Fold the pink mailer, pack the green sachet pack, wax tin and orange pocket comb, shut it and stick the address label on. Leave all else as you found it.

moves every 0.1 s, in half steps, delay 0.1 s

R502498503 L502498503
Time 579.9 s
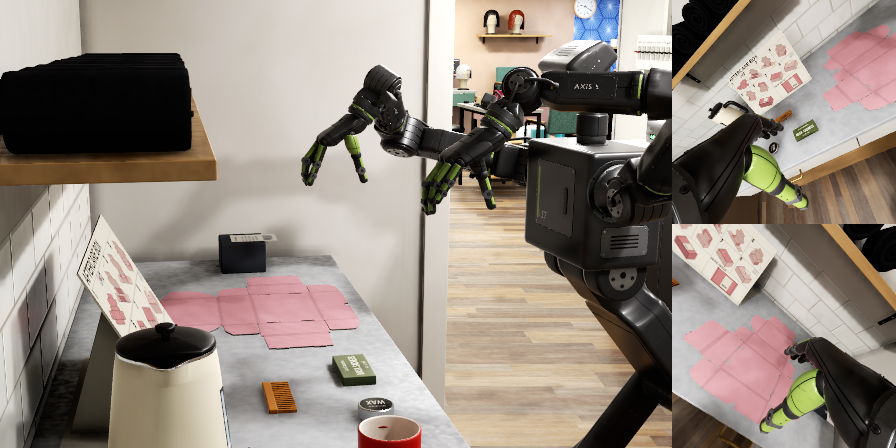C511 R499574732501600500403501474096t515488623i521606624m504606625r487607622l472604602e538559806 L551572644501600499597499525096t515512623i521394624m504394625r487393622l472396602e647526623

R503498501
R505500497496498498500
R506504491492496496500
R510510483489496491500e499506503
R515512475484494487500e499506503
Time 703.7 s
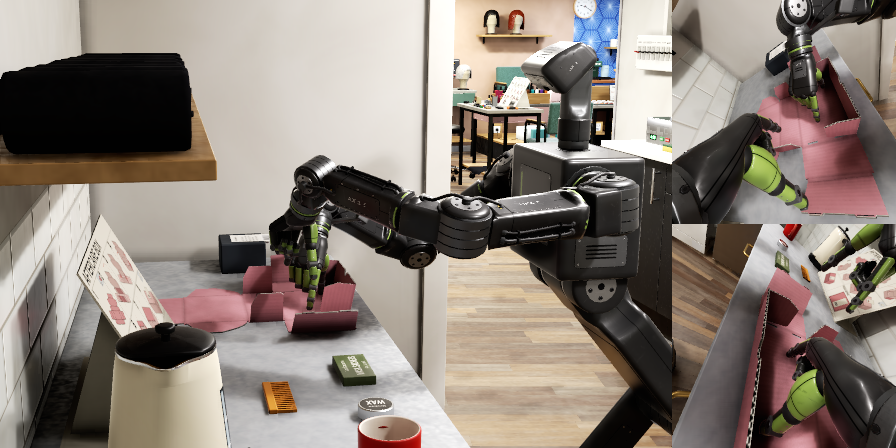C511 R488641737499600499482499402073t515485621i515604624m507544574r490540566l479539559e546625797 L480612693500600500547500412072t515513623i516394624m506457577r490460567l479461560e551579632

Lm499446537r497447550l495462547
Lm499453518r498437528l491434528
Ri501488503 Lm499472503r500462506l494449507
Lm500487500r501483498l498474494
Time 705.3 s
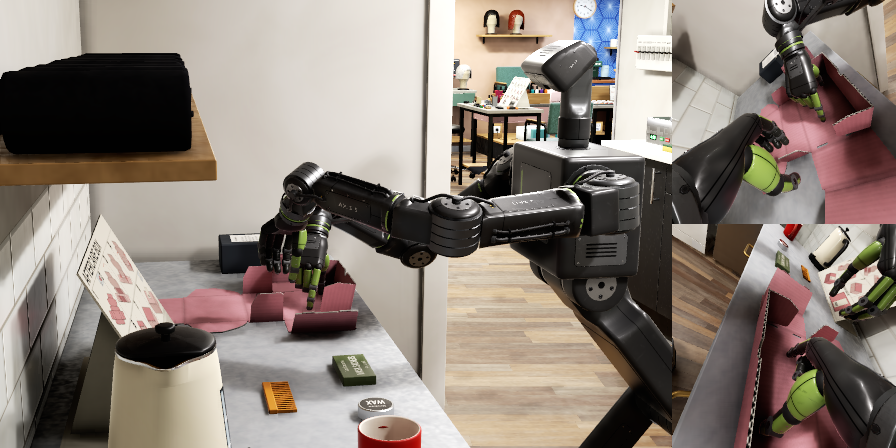C511 R488641737499600499482499402073t515486621i515604624m507544574r490540566l479539559e546624797 L473616698489599499531503405041t515482625i521427625m504426625r488426622l472425609e548580641

L482512512498510508500t500501500i500501500
L482512512498512508500t500494498i500504499m500503499
Rt499507502 L483514511499512506500t500498500i500501500m500501500
L486516512499510506500t500492499i500503500m500502500
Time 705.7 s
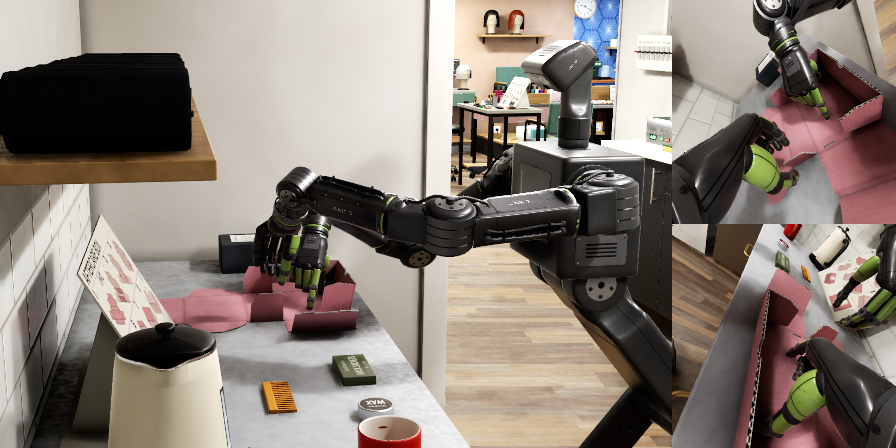C511 R488641737499600499482499402073t515485621i515604624m507544574r490540566l479539559e546624797 L469618700484599499524503403036t515479624i520429625m504428625r488427622l472425609e546580645

L488516508499506506500t500501501i501498501m500499501
L492520506499504506500m500499500
L495522503499504503500i500498500
L495524503
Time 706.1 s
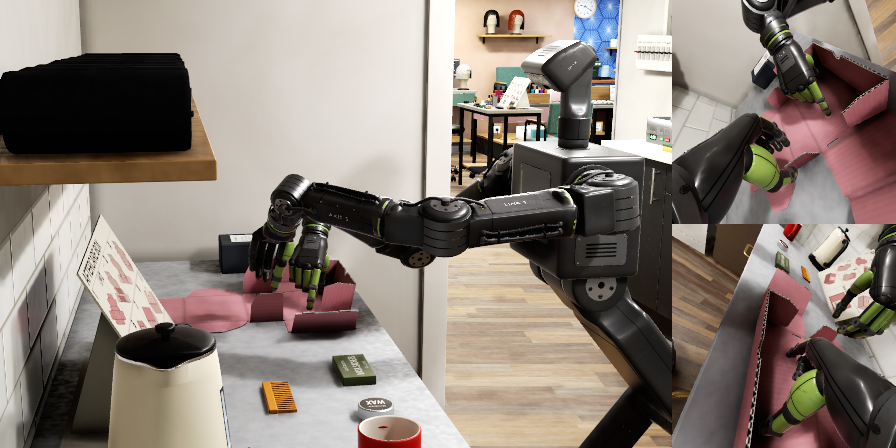C511 R488641737499600499482499402073t515485621i515603624m507544574r490540566l479539559e546624797 L467622702480598500518503402033t515477624i521429626m504428625r488427622l472425609e546582649

L495524503501502502500
L498524501
L500522500
L500524500
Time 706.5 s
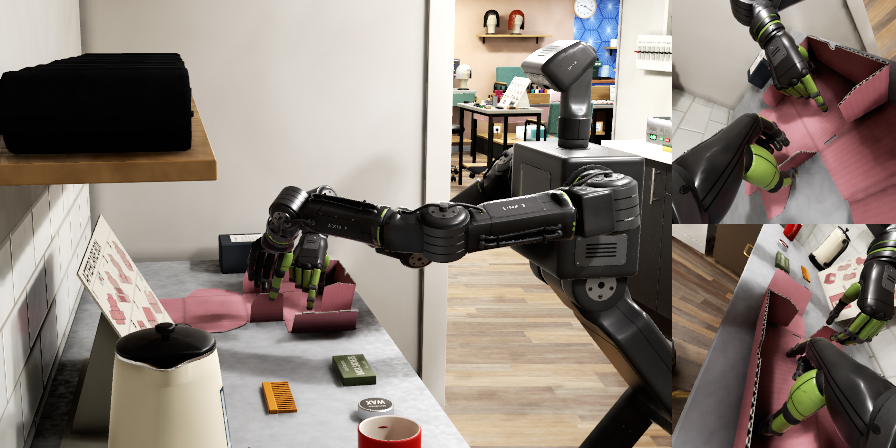C511 R488641737499600499482499402073t515485622i515603624m507544574r490540566l479539559e546624797 L466628703479598500516504401034t515478625i521428625m504428625r488427622l472425609e546585651

L498522501
Rt498507501
L500502500
hold
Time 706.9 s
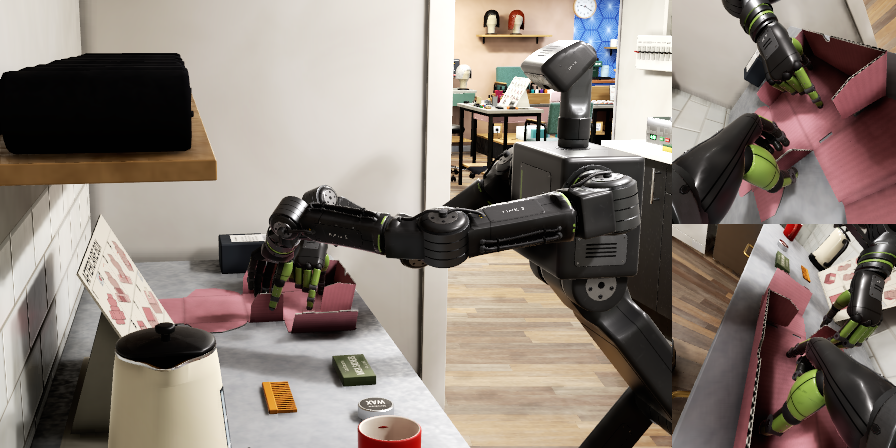C511 R488641737499600499482499402073t515485621i515604624m507544574r490540566l479539559e546624797 L466632703479598500517504401034t515478625i521428625m504428625r488427622l472425609e546587651

Rt499508502i503488503
hold
Lt500498500i500501500m500501500r500501500
Rt498508502i502488503 Lt500494500i500505500m500505500r500505500l500504500
L501498502r500505500
Lt500494500i500505500m500505500r500505500l500505500
L499500503t500495500i500505500m500505500r500505500l500505500
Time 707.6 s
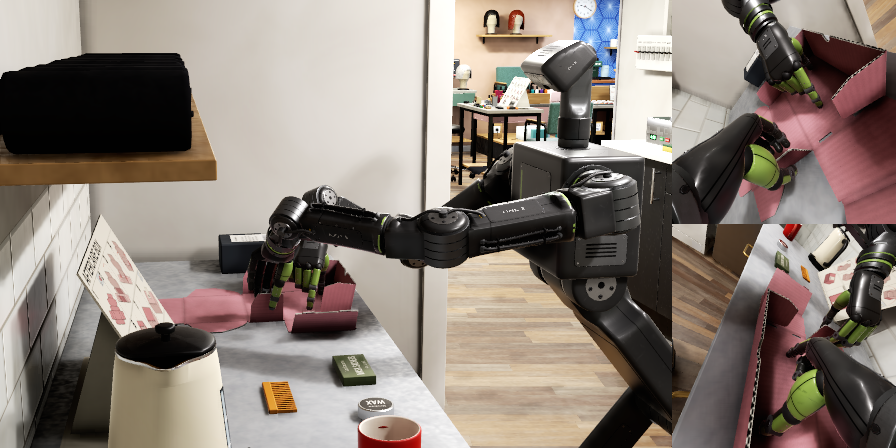C511 R488641737499600499482499402073t515485622i516603624m507544574r490540566l479539559e546624797 L466632703479598500517504401026t515473625i521432625m504432625r488431622l472428609e546587651

Rt498507501 Lt500495500i500505500m500505500r500505500l500505500
L499498503t500495500i500505500m500505500r500505500l500506500
Lt500495500i500505500m500505500r500505500l500506500
Lt500495500i500505500m500505500r500505500l500506500
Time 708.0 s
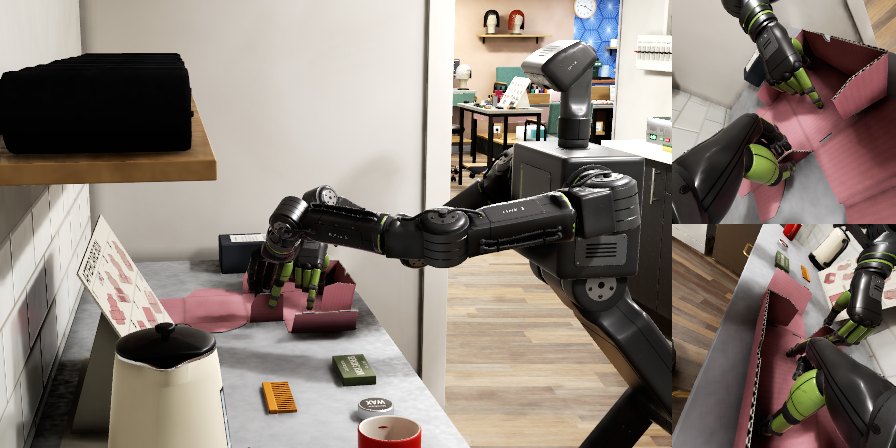C511 R488641737499600499482499402073t515485621i516604624m507544574r490540566l479539559e546624797 L466632703479598500517504401014t515467625i521438626m504438625r488438622l472435609e546587652

L501500502498500501500t500495500i500506500m500505500r500505500l500506500
L499500503t500494500i500506500m500505500r500505500l500506500
Lt500494500i500506500m500505500r500505500l501506500
Lt500498500i500502500m500505500r500505500
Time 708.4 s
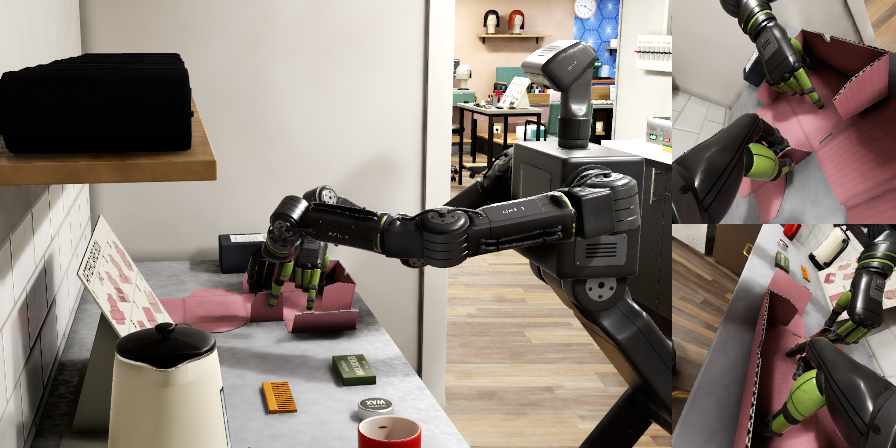C511 R488641737499600499482499402073t515485621i515604624m507544574r490540566l479539559e546624797 L466632704478598499516503401001t515461625i521445626m504445626r488445622l472444610e546587652

L498500501t501488496i500506498m500502499r500506500l500505500
L499500503t503474488i499512494m500504496r500504498
Lt505462479i498518491m500507495r501506497
Lt505461478i498519490m500509495r501507497
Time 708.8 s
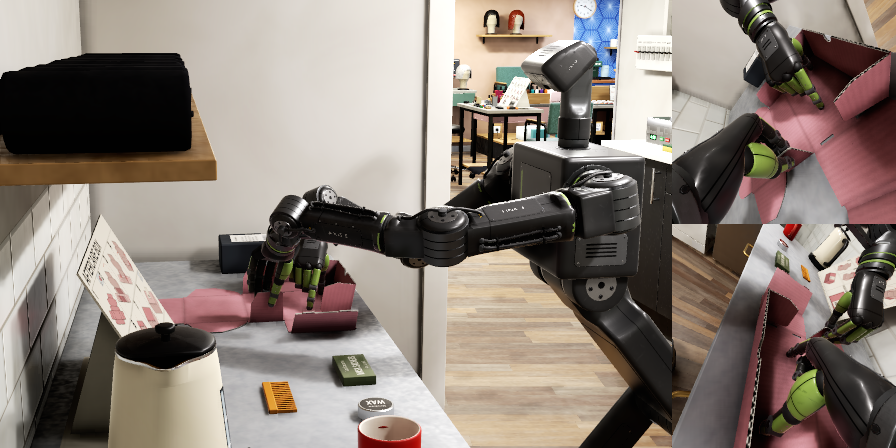C511 R488641737499600499482499402073t515485621i515604624m507544574r490540566l479539559e546624797 L466632704478598499516503401000t515460625i521447626m504446625r487447623l472449610e546587652

Lt505463479r501507497
hold
Lr502508497
hold
Ri501488503
hold
L511496502500498507500
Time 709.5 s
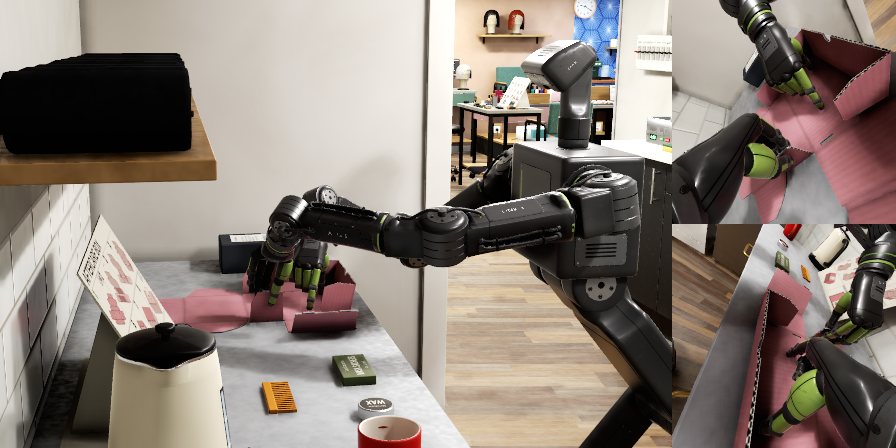C511 R488641737499600499482499402073t515485621i515604624m507544574r490540566l479539559e546624797 L466632704478598499516503401000t516459625i523448625m503447625r488447623l472449610e545587652

L525492505499500516500e515508437
L536492507496502519500
L543496510496502519500
Rt497507501 L547500512496500519500
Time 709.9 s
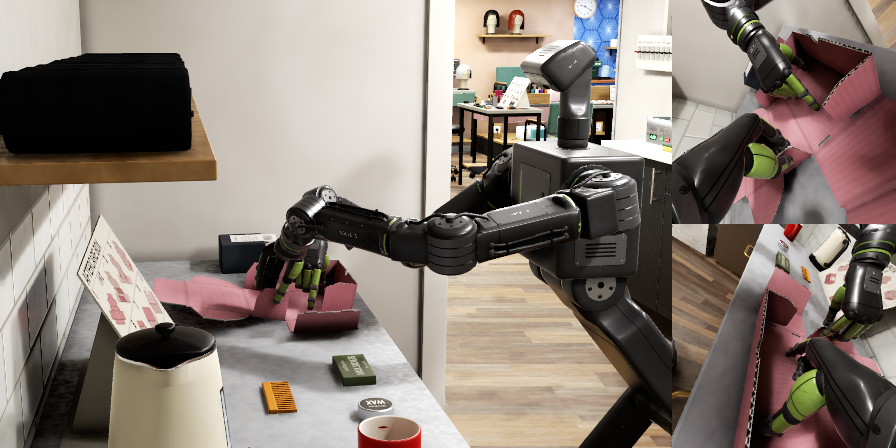C511 R488641737499600499483499402073t515485621i517603625m507544574r490540566l479539559e546624797 L470631705466594497515502401000t515459625i522447625m503447624r488447623l472449610e548588642

L548508513496502519500
L545516513495502518500
Ri498488502 L542524512497502517500
Ri498488502 L540532512496502515500
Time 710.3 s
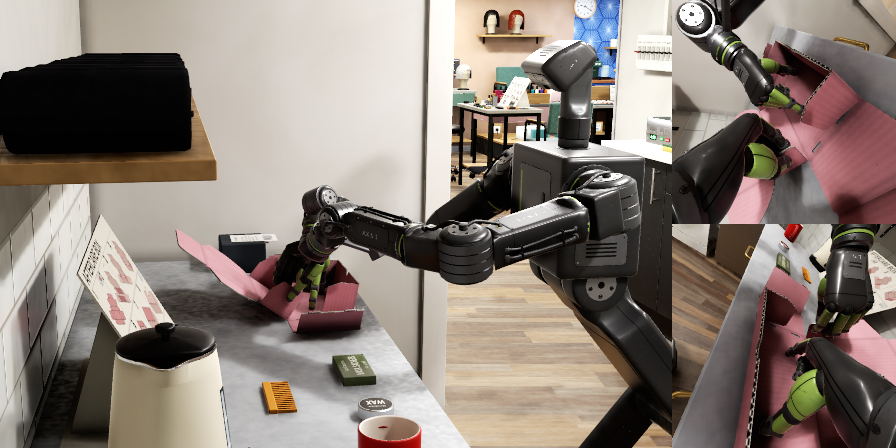C511 R488641737499600499483499401073t514485621i517604624m507544574r490540566l479539559e546624797 L478631706448585494514501401000t512459624i522447625m503447624r488448622l472449610e554590630

Ri497488502 L536540510495502511500t510463479i497521489m502507496r501507496
L529542507496500505500t511463479l501501499
Rt499507502 L521544505498500501500
L511536502t512464479m500507497r500505497l502502499
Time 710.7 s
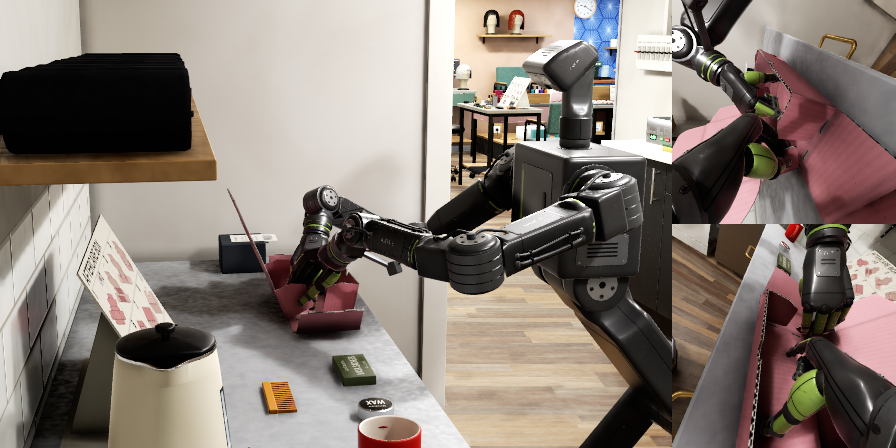C511 R489641737499600499483499401073t513485621i516604624m507544574r490540566l479539559e547624797 L483634708441580492514500401000t511458624i520446626m505447624r488449621l472449610e556593627

Rt501507502
hold
Lt512465481r501504498l500502499
Rt502507502
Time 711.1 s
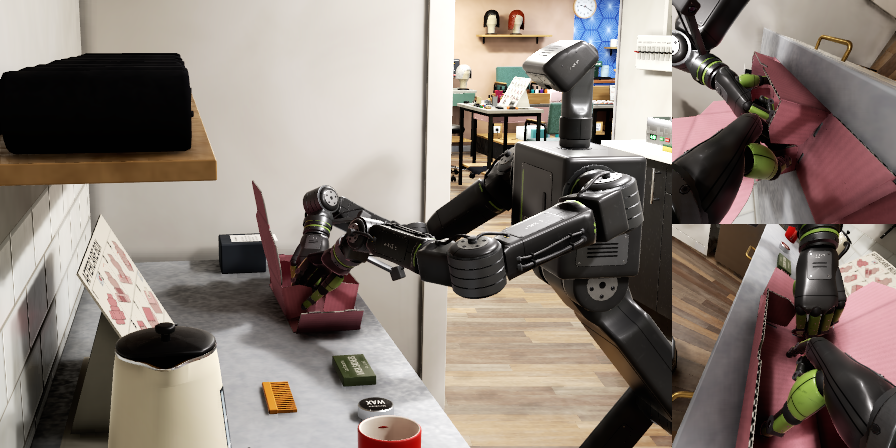C511 R489641736499600499483499401073t513485621i515603624m507544574r490540566l479539559e547624797 L484636708440580492513500401000t513457623i520445626m504446624r487449621l473449609e556595627

Ll499502500
Ri498488503
Rt502507501
Rt503507501 Lt512465480i499524488r501503499l499500500
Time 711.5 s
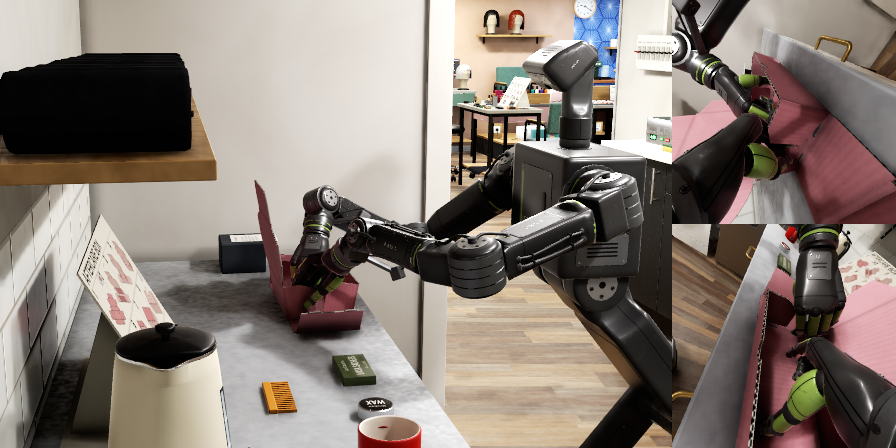C511 R489641736499600499484499401073t513485621i515603624m507544574r490540566l479539559e547624797 L484636708440580492513500401000t513458624i520445626m504447624r487449621l471450610e556595627

hold
hold
hold
Rt504507502
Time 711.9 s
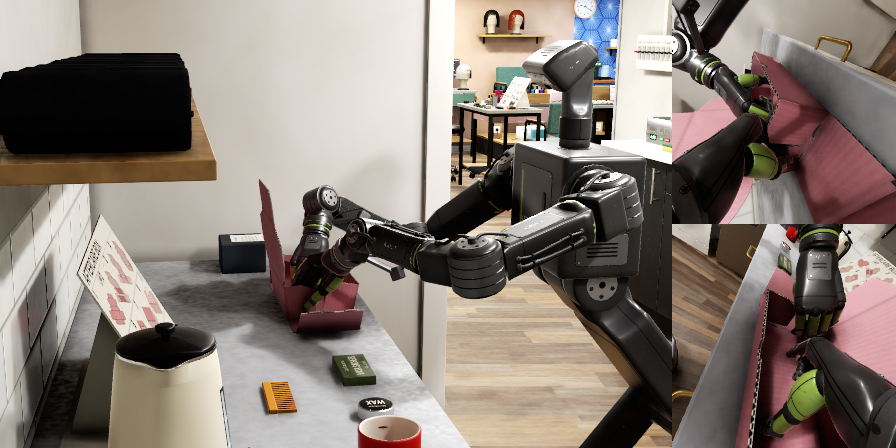C511 R489641737499600499484499401073t514486621i515604624m507544574r490540566l479539559e546624797 L484636708441580492513500401000t515457624i521445626m504447624r488449621l471449610e556595627

hold
Lm501507497l501501499
hold
Ri499488502
hold
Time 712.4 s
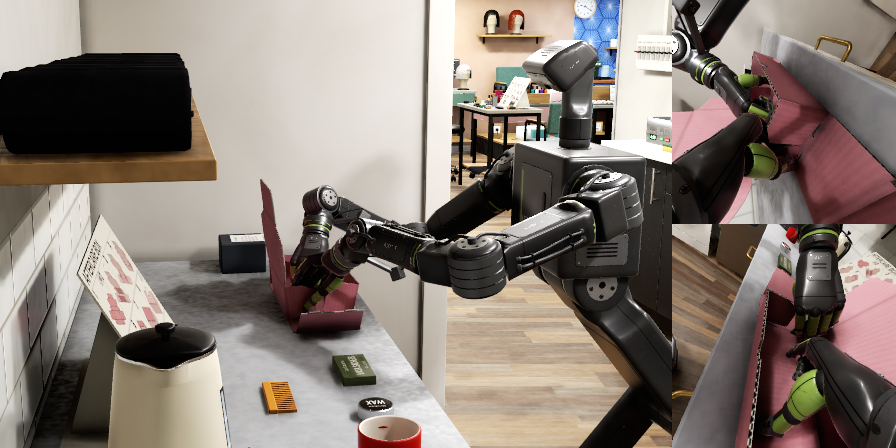C511 R489641736499600499484499401073t514485621i515603624m507544574r490540566l479539559e546624797 L484636708441580492513500401000t515457624i521445626m504447624r488449621l471449609e556595627

hold
Rt504507502 Lt510466481i498525487l501502500
L499516498498500497500
hold
L498514497
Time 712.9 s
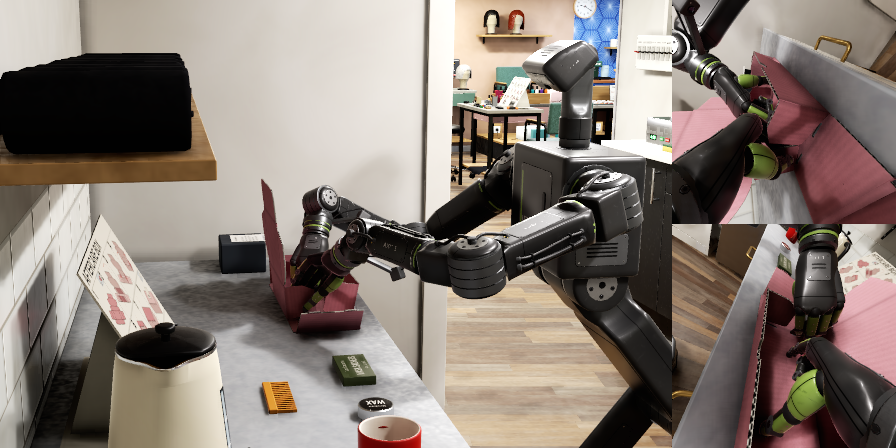C511 R488641736498600499484499401073t514485621i515603624m507544574r490540566l479539559e546624797 L484636708441580492513500401000t515457624i521445626m504447624r488449621l471450609e556595627

Ll501500499
Rt505507502
hold
Lr500502499l501502499
hold
Rt505507501
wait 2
Rt505507502
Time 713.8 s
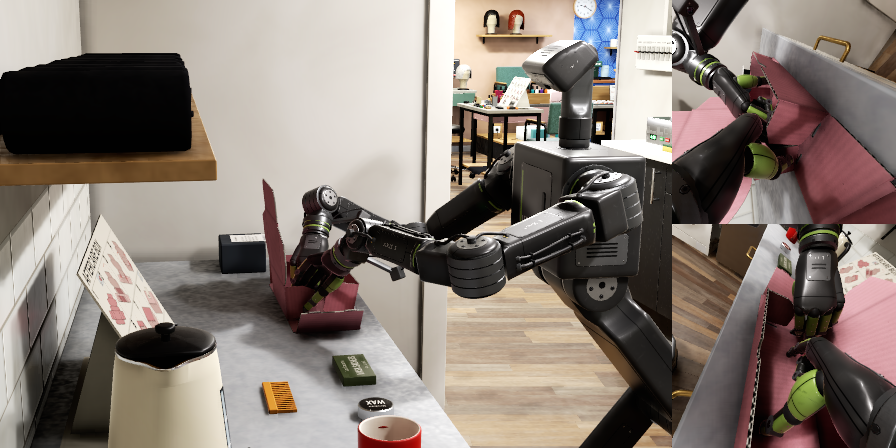C511 R488641736498600499484499401074t515485621i516603624m507544574r490540566l479539559e546624796 L484636708441580492513500401000t515457624i521445626m504447624r488449621l472450608e556595627

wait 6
Ri498488503
hold
hold
hold
hold
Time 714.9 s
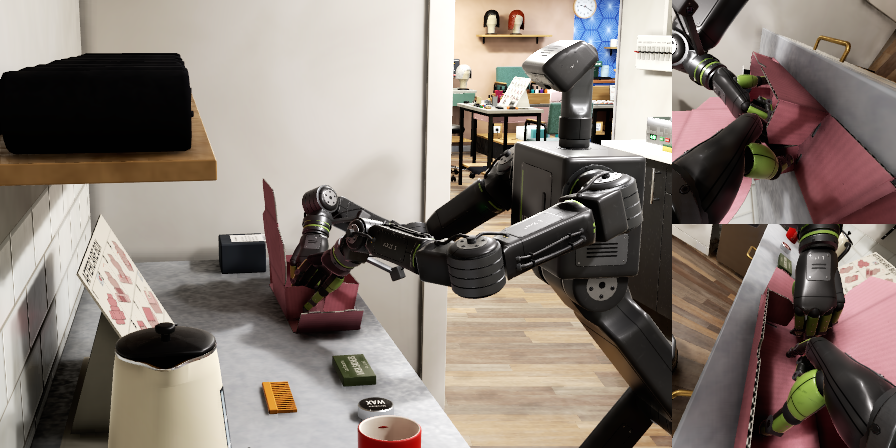C511 R488641737498600499484499401073t515485621i515603624m507544574r490540566l479539559e546624796 L484637708441580492513500401000t515457624i520445626m504447625r488449621l472450608e556595627

Li499526486m500506498
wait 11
Lt510467482r500501500
hold
hold
hold
hold
hold
hold
R499490513502506496500t504510504i498487503
R499450523502508496500t501516504i499489502
R496416527500508500500t498510501i501496500
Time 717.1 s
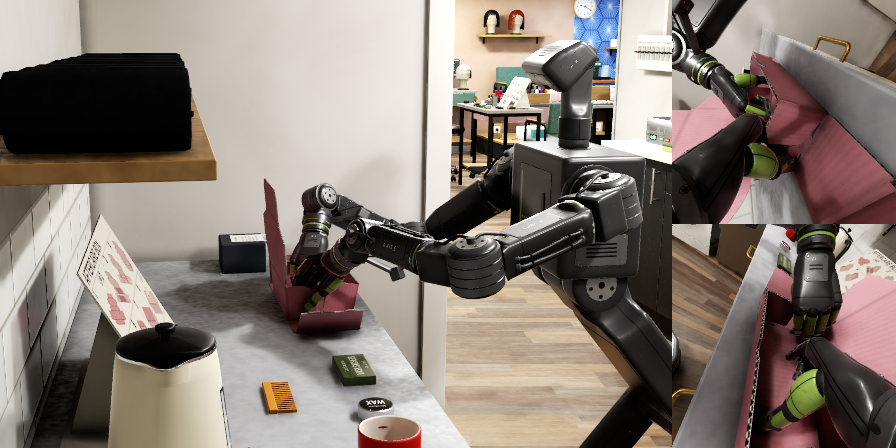C511 R488636739500600500482500402058t518495625i514592627m507544574r490540566l479539559e545622798 L484637709441580492513500401000t516457624i520444626m504447625r488449621l472451608e556595627

R500404524500506500500t497503500 Lt508468482i499528485r500502499l501500500
R501412533500512500500t499501499i501501499 Lt508468483m501507497
R498428543499522498500t500506501i501495501
R496456551499528498500t501522500i501479500m500500498r500501498l500501498e504474545
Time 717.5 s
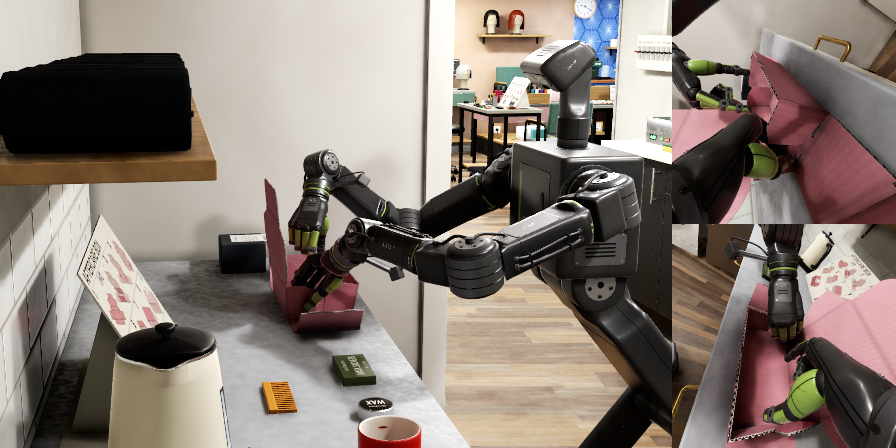C511 R487620745500600500474500403054t515500625i515593626m507544574r490540566l479539559e542616800 L484637709441580492513500401000t517457624i521444626m505447625r487449621l473450608e556595627

R495478557499532498500t500504500i500496500m499500500r500500501l501500500 L499512496
R496488558498534497500t500514499i500487499m500500498r500500499l500500499
R495492557498534497500t499488499i499512499m500500502r500500501l500500501 Lt507468483l499500500
R494494555498536497500l500500501
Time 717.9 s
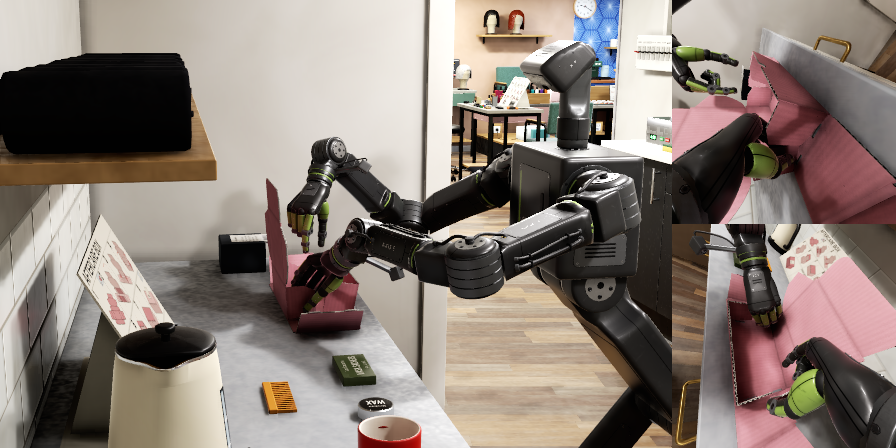C511 R486615758502600498451499413032t515514625i515579626m506544572r490540565l479539558e544612809 L484637709441580492513500401000t517457624i521444626m505447625r487449621l473450608e556595627

R494494555499536498500t500488499i500512499
R495496557499534498500
R496500558498534497500
R495504559498534497500
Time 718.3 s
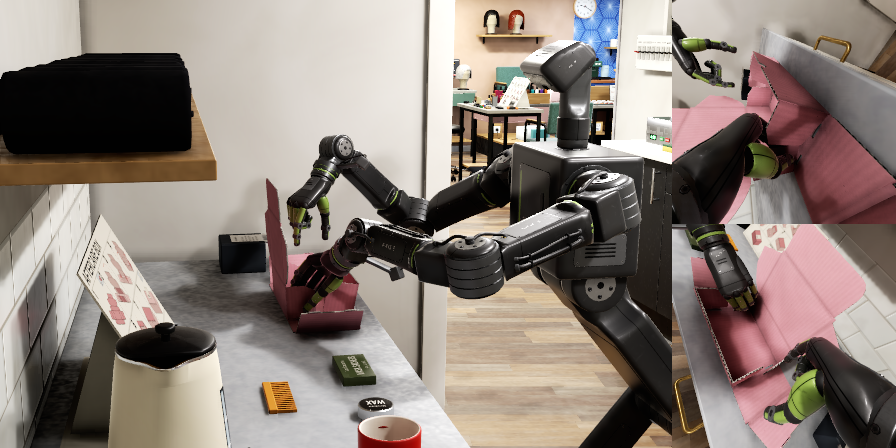C511 R484614772504600496427500431052t515501624i515592625m506544575r490540566l479539560e551613818 L484637709441580492513500401000t517457624i521444626m505447625r487449621l472450608e556595627

R492506559496534498500
R492510559496534498500
R493514561495534496500
R490514560496534498500
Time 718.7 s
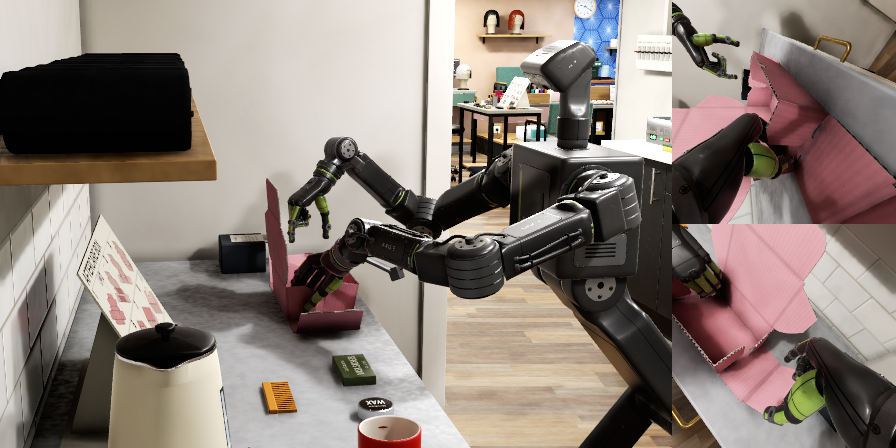C511 R482617786504599491412499453052t515501624i515592625m506544575r490540566l479539560e557613824 L484637709441580492513500401000t517457624i521444626m505447625r487449621l472450608e556595627

R492516559496534498500
R492528552493532497500 Lt506469483i498529484r501501500l501500500
R494542541493526497500
R498556518493514497500
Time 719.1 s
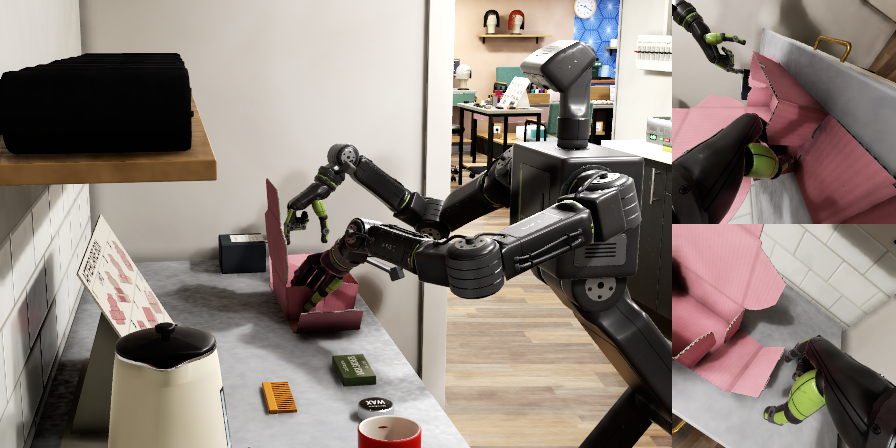C511 R480622796504599486404500473052t515501624i515592625m506544575r490540566l479539560e561615827 L484637709441580492513500401000t517457624i521444626m505447625r488449621l472450608e556595627

R502562499492504498500
R499558484492500498500
R494550477489500498500
R490536471486500497500
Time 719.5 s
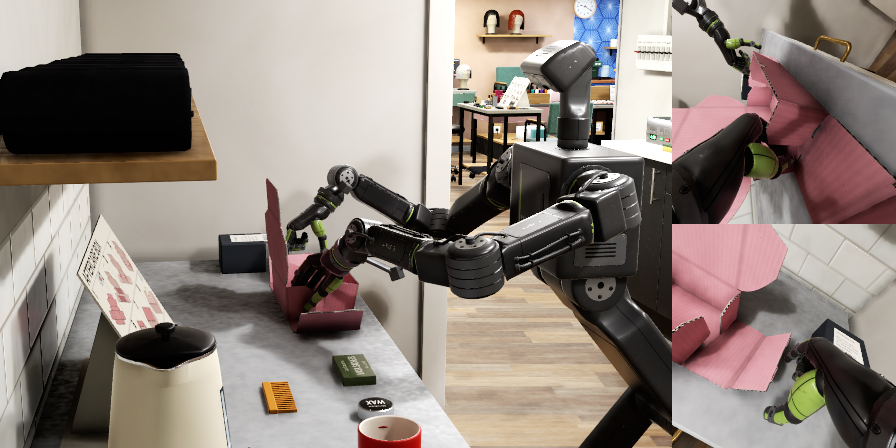C511 R479637795505597478403500477052t515501624i515592625m506544575r490540566l479539560e566622825 L484637709441580492513500401000t517457624i521444626m505447625r488449621l473450609e556595627

R490522468486500497500
R494510480
R499502491
hold
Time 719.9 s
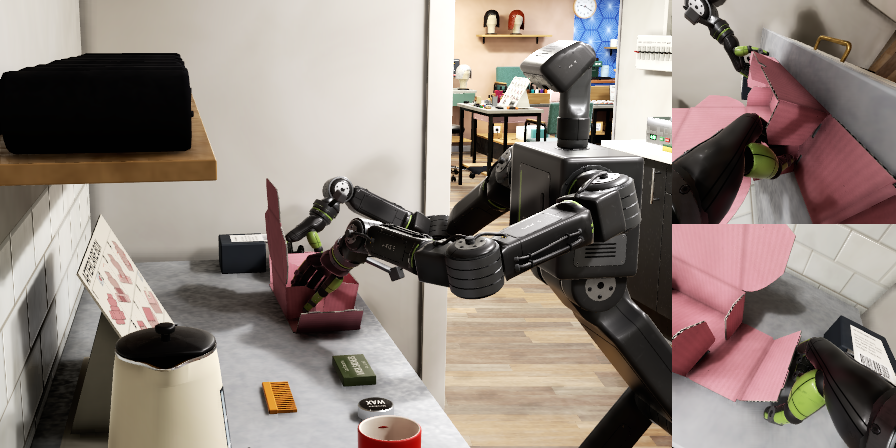C511 R478640791507596472403500477052t515501624i515592625m506544575r490540566l479539560e566624822 L484637709441580492513500401000t517457624i521444626m505447625r488449621l473450609e556595627

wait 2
Lt505469484m499507496
R502496499
R504494499
hold
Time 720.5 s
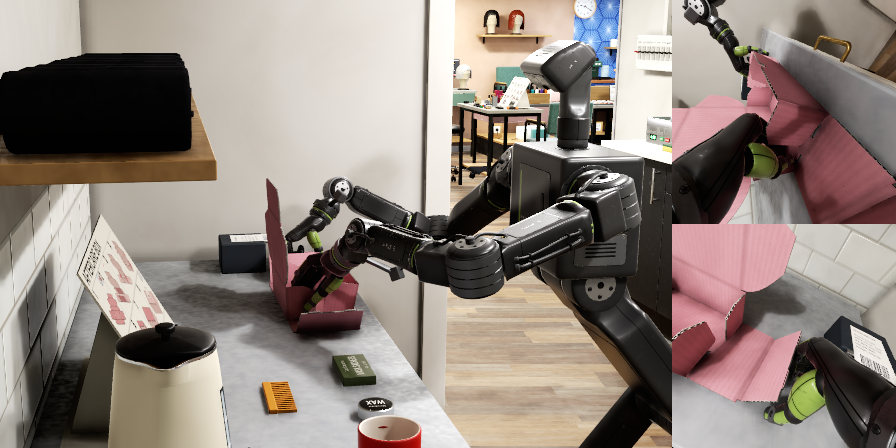C511 R478640791507596472403500477052t515501624i515592625m506544575r490540566l479539560e566624822 L484637709441581492513500401000t516457624i521445626m503447624r488449621l473450609e556595627

hold
hold
R497500488486500497500t500498500i500502500
R493502478469500494500
R491502477465498495500
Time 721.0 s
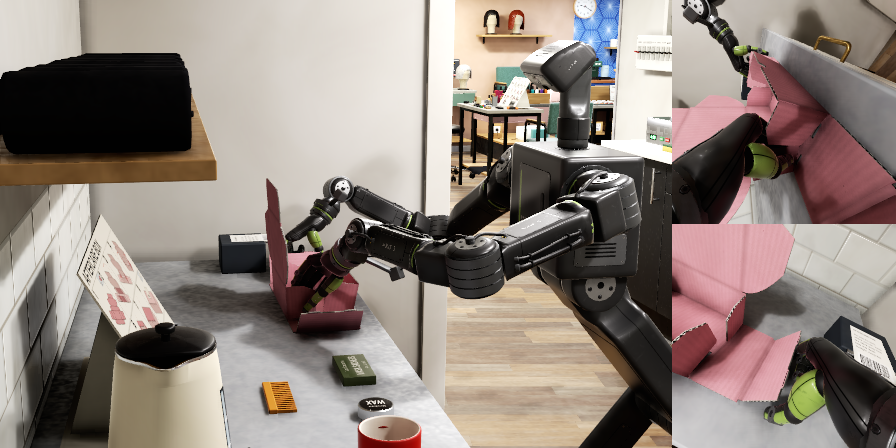C511 R478640789508593465403500477053t515500624i515593625m506544575r490540566l479539560e565625821 L484637709441581492513500401000t516457624i521445626m503447624r488449621l473450609e556595627

R493500483467494498500i500501500
R499496484474494508500
R505490487479496519500e521530481
R509488489485500527500
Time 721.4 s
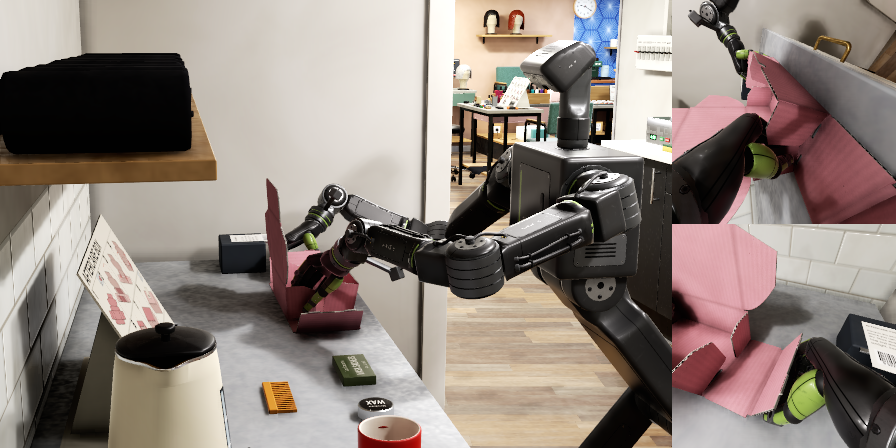C511 R477639785509584446403494475055t515499624i515595625m506544575r490540566l479539560e565628818 L484637709441581492513500401000t516457624i521445626m503447624r488449621l473450609e556595627

R509486489491504533500
R511484485494512531500
R515480480496518527500 Lt504469484i498530483
R515474475499514520500
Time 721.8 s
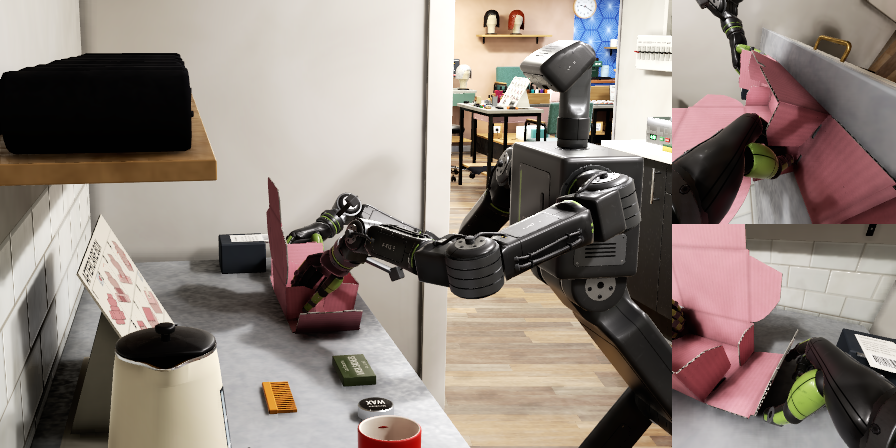C511 R478636782489579439406471480055t515499624i514595625m506544575r490540566l479539560e573636814 L484637709441581492513500401000t516457624i521445626m503447624r488449621l473450608e556595627

R511470473501508516500i502499500
R509468470506500508500
R506468467509492503500i502499501
R505468465513490501500
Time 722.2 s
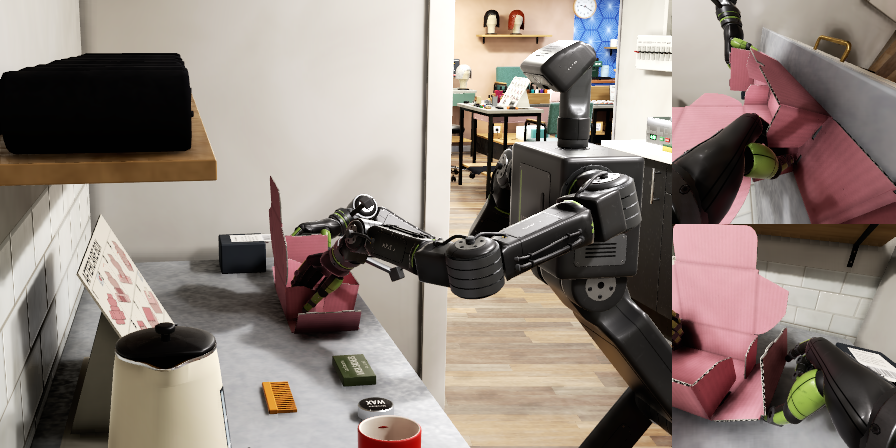C511 R480631777475577442409460486055t515499624i514594625m506544575r490540566l479539560e578640811 L484637708441581492513500401000t516457624i520445626m503447624r488449621l473450608e556595627

R507472461514492500500
R508476458517492500500
R508480456518490502500
R508484456519488504500
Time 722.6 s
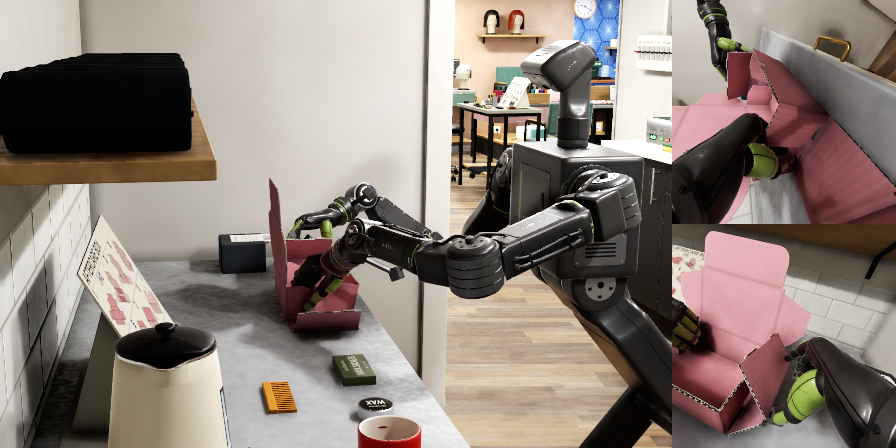C511 R481625770478583449411462476055t515499624i515594626m506544575r490540566l479539560e573637813 L484637709441581492513500401000t515457624i520445626m503447624r488449621l473450608e556595627

R510488457522488504500i501499500
R509492467521482505500
R508496476517474508500
R508500483517470508500
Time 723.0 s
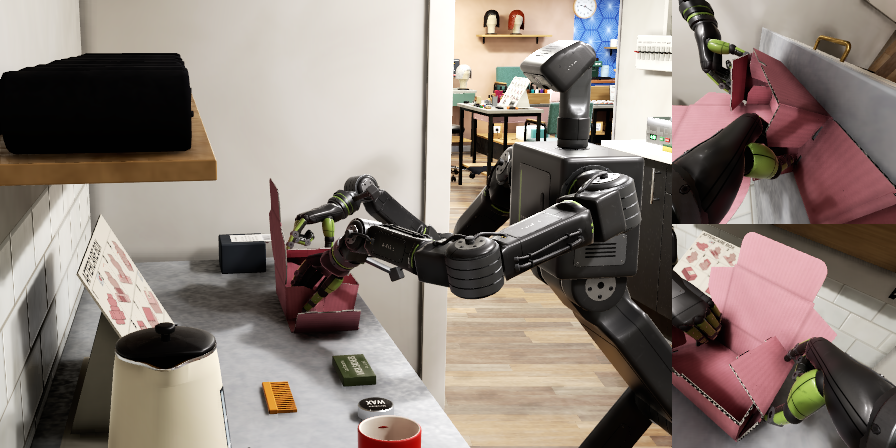C511 R483623761480590461417464458055t515499624i516594626m506544575r490540566l479539560e567632814 L484637709441581492513500401000t515457624i520445626m503447624r488449621l473450609e556595627

R507500486519470506500
R506502484521474503500i500499499
R506502484526480499500
R504504485531484496500i500498500
